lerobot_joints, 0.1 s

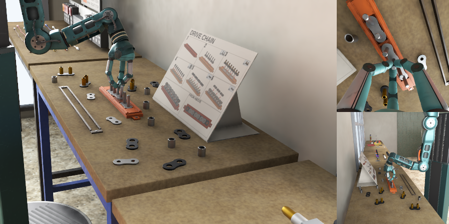R joints 41 -1 115 -34 -89 -144, 261 -261 64, -16 -2 -99, -4 100 -1, 5, tips 0 -9 152, 10 6 152, -10 6 151. Torso joints 743. Base. Camera -909 -1297 551, 77 53 -35, 58 -81 4
{"j1.pos": 41.0, "j2.pos": -0.5, "j3.pos": 114.8, "j4.pos": -33.9, "j5.pos": -89.0, "j6.pos": -143.6, "grip.pos": 3, "thumb_x.pos": 0.0, "thumb_y.pos": -8.6, "thumb_z.pos": 151.9, "index_x.pos": 10.0, "index_y.pos": 5.8, "index_z.pos": 151.8, "middle_x.pos": -10.0, "middle_y.pos": 5.8, "middle_z.pos": 151.2, "t1.pos": 743.3, "forward.pos": 0.0, "left.pos": 0.0, "turn_left.pos": 0.0}

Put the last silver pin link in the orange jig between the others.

{"j1.pos": 40.6, "j2.pos": -0.8, "j3.pos": 113.8, "j4.pos": -34.6, "j5.pos": -88.0, "j6.pos": -142.8, "grip.pos": 6, "thumb_x.pos": 0.0, "thumb_y.pos": 9.8, "thumb_z.pos": 140.7, "index_x.pos": -13.1, "index_y.pos": -7.7, "index_z.pos": 135.6, "middle_x.pos": 11.7, "middle_y.pos": -6.8, "middle_z.pos": 135.5, "t1.pos": 743.4, "forward.pos": 0.0, "left.pos": 0.0, "turn_left.pos": 0.0}
